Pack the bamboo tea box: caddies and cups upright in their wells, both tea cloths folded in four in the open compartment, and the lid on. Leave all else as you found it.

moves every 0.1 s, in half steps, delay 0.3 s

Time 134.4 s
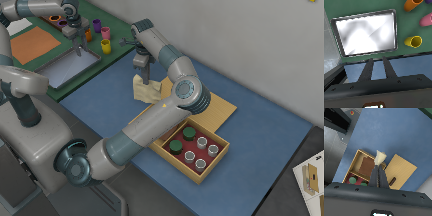C550 R488731480500600500543500590004e523669402 L398753558500600500565500576035e313692550

R562500459500532498500
R537500474500520498500
hold
hold
hold
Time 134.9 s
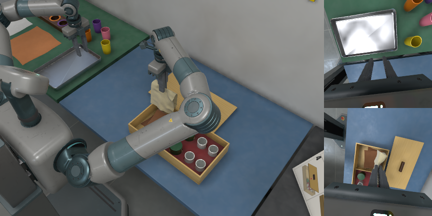C550 R502731471500600501564500577004e527671388 L398753558500600500565500576035e313692550

R500498498
hold
hold
hold
hold
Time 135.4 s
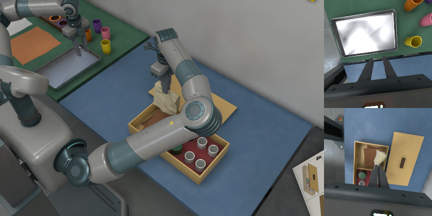C550 R504732470500600500566500575004e527671388 L398753558500600500565500576035e313692550

hold
hold
R500522498
R504546502
R511572511
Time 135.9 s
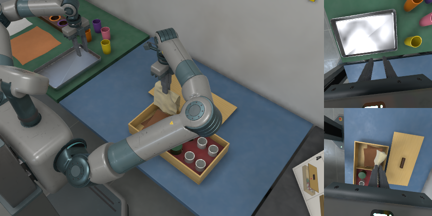C550 R504732470500600500566500575004e527671388 L398753558500600500565500576035e313692550

R518584518e517538524
R516590516e517540524
R507588507500500500500e516536516
R484574480
R463560456
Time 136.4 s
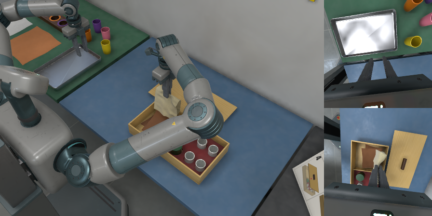C550 R506743472500600500566500575004e530677391 L398753558500600500565500576035e313692550

R447552438
R442554432
R444562436e510520481
R447568440e510520485
R449572441
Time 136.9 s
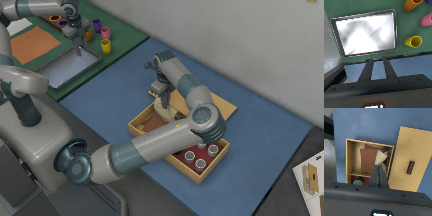C550 R501757466501600500566499575004e533682387 L398753558500600500565500576035e313692550

R451570443
R456564449
R463554456
R474536471
R486518483
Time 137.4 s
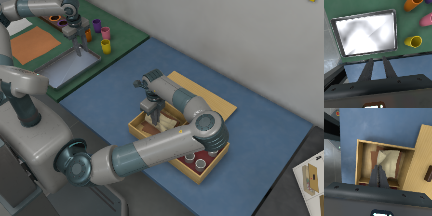C550 R490772455501600500566499575004e535686385 L398753558500600500565500576035e313692550

hold
hold
hold
hold
R500498498500500500523
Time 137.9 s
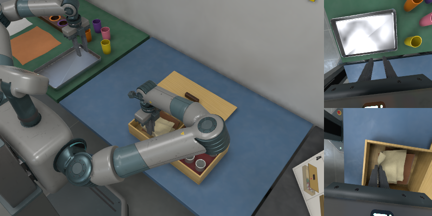C550 R486778450500600500566500575004e536689385 L398753558500600500565500576035e313692550

R500496498
hold
R500490498
R500472498
R500444500e488470487
R502412502500498500500e482454482
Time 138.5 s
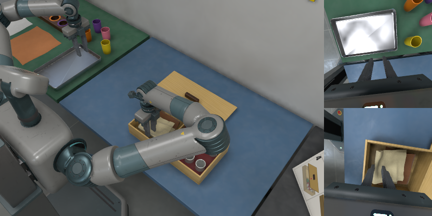C550 R486777450500600500566500575027e536689385 L398753558500600500565500576035e313692550

R507390507500494500508e479448478
R521402522500480500500e485464490
R534428536500468500507e493486505
R546466547500458500500e502506518
R550490553500454500506
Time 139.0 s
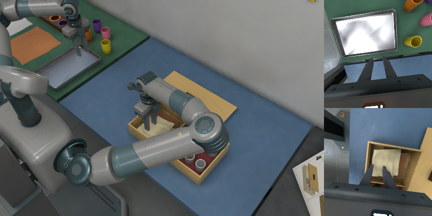C550 R487761451500600500563500577035e533681381 L398753558500600500565500576035e313692550

R552506552500452500500
R552510552500452498506
R552512552500452498500
R553512554502452498507
R552512552500454500500e504524536
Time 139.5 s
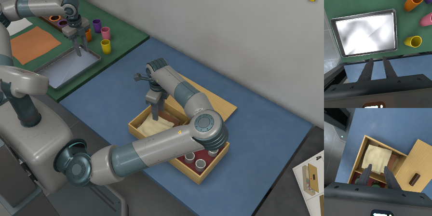C550 R497758462499600500536501593053e534684385 L398753558500600500565500576035e313692550

R552512552502454500506e502520536
R550512553502454500500
R550512553502452498506
R550512553500452498500
R551510555500452498506
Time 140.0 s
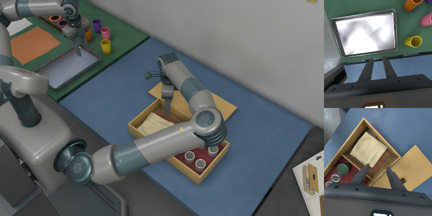C550 R509761474499600500500500600072e535688393 L398753558500600501565500576035e313692550

R551512555500452500500
R550512553502452500507
R552512552502454500500
R552512552502454498506e493522545
R552510552502454498500e490518550
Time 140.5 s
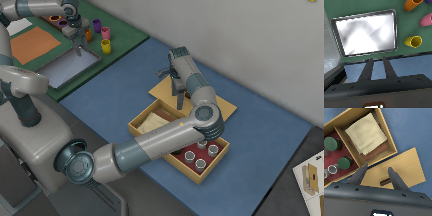C550 R518763485499600499470501595085e535694401 L398753558500600500565500576035e313692550

R550512553502452498506e488518552
R550512553502452500500
R550510551502454500503
R543510543500460500500
R534506534500468498500
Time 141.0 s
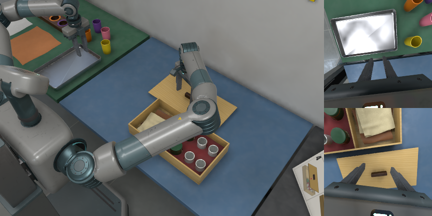C550 R529766496500600500440500580097e533698411 L398753558500600501565500576035e313692550

R520504520
R511500509502490498500
hold
R500498498
hold
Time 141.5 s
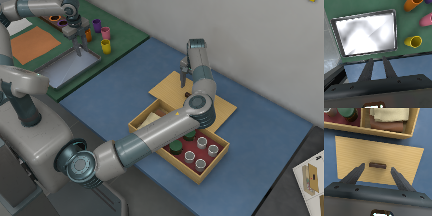C550 R535768503500600499425500566100e531701418 L398753558500600500565500576035e313692550

hold
R500514500
R502530502
R504552504
R504560504
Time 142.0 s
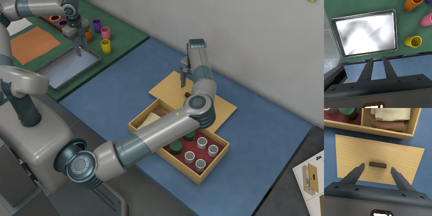C550 R536768503500600500425500566100e531701417 L398753558500600500565500576035e313692550

R502560500
R500550498
R500534496
hold
R500504498
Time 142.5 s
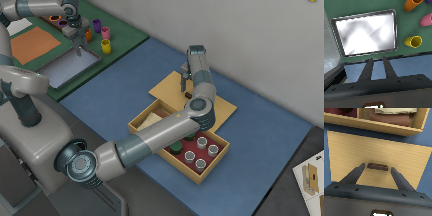C550 R536779504500600500425500566100e532707418 L398753558500600500565500576035e313692550

R500500498500500500460
R500498498500500500460
R500498498500500500460
R500498498500500500490
R500498498500500500490
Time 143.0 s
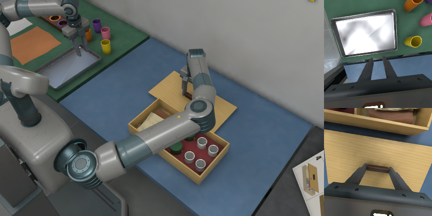C550 R536781503500600500425500566080e532708418 L398753558500600500565500576035e313692550

R500498498500500500490
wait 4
R500472498
R500442498
R498400496e488448501
R494370487e487434493
R485378455e500438464
R477404422e514452430
R467446389e527468398
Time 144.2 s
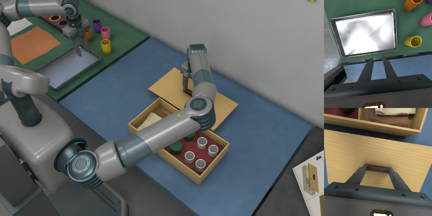C550 R536770503500600500425500566080e531702418 L398753558500600500565500576035e313692550

R463474369
R460492360
R457500356
R457502356
R457504358498502502500e514508378
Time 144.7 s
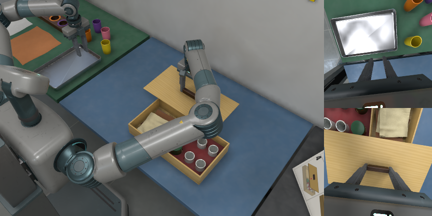C550 R530758483501600500425501566080e536695398 L398753558500600500565500576035e313692550

R461508370
R464512383
R471518405
R478520428
R485514455
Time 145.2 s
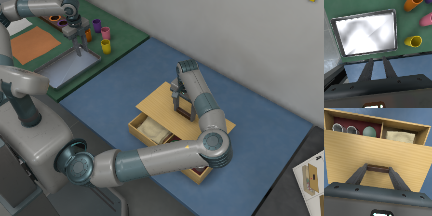C550 R522760456501600500425500566080e539697373 L398753558500600500565500576035e313692550

R491506477
hold
hold
hold
hold
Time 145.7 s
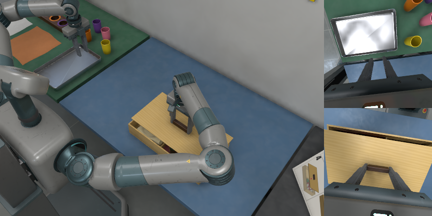C550 R519763447500600500425500566080e539700364 L398753558500600500565500576035e313692550

L498498498
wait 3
R491496491
R484498484
R479498476
R479498476500498500500
R484496482
hold
hold
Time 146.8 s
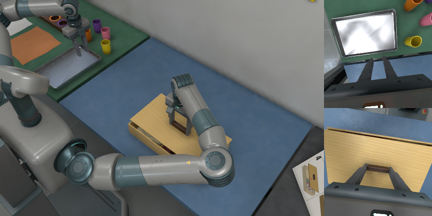C550 R517764444500600500425500566080e539700362 L398753558500600500565500576035e313692550

hold
hold
R498498498
R498502498e500498502
R498508498e500500502
R500510498e500500502
